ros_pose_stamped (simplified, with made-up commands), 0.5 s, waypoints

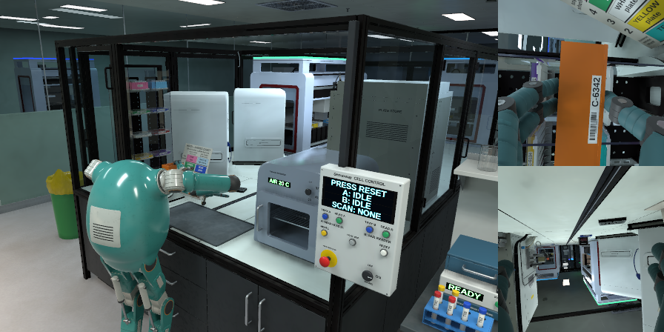R 563 -201 143, 92 -16 -37, 17 98 1, 126, tips 0 -80 143, 12 79 144, -12 79 144. L 636 140 260, 67 73 -10, -4 -10 -99, 38, tips 0 27 145, 12 -28 147, -12 -29 146. Base. Camera -1442 -1201 938, 90 35 -26, 37 -93 1
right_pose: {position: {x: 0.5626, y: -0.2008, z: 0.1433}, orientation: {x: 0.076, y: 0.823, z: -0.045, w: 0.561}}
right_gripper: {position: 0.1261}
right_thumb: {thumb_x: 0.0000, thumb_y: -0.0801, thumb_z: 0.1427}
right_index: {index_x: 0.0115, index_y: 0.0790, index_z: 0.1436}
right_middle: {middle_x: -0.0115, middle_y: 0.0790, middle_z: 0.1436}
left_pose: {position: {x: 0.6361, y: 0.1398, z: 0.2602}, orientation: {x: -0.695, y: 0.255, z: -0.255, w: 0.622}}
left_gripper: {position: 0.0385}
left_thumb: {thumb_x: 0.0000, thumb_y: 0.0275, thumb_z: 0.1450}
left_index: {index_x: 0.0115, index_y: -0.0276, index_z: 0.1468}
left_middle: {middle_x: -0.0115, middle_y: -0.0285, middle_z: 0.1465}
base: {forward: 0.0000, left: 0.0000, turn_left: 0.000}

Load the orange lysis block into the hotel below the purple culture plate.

right_pose: {position: {x: 0.5629, y: -0.2001, z: 0.1435}, orientation: {x: 0.076, y: 0.824, z: -0.045, w: 0.560}}
right_gripper: {position: 0.1257}
right_thumb: {thumb_x: 0.0000, thumb_y: -0.0797, thumb_z: 0.1425}
right_index: {index_x: 0.0115, index_y: 0.0791, index_z: 0.1436}
right_middle: {middle_x: -0.0115, middle_y: 0.0791, middle_z: 0.1435}
left_pose: {position: {x: 0.6495, y: 0.1703, z: 0.2612}, orientation: {x: -0.703, y: 0.234, z: -0.236, w: 0.628}}
left_gripper: {position: 0.0236}
left_thumb: {thumb_x: 0.0000, thumb_y: 0.0088, thumb_z: 0.1386}
left_index: {index_x: 0.0115, index_y: -0.0111, index_z: 0.1426}
left_middle: {middle_x: -0.0115, middle_y: -0.0130, middle_z: 0.1425}
base: {forward: -0.0001, left: -0.0001, turn_left: 0.000}
